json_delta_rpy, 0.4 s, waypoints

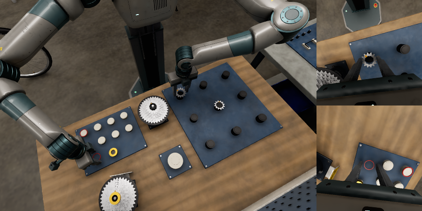R 580 -474 15, 0 0 -100, -97 -26 0, 54. L 415 37 57, 0 0 -100, 1 100 0, 58. Base. Camera 797 -178 799, -42 9 -90, 33 94 -6

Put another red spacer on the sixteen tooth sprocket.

{"right": {"position": {"x": 0.8, "y": 0.0, "z": -2.1}, "rotation": {"roll": 0.0, "pitch": -0.1, "yaw": 0.0}}, "left": {"position": {"x": 0.1, "y": -0.2, "z": 0.0}, "grip": 0.37}, "base": {"forward": 0.0, "left": -0.1, "turn_left": 0.0}}
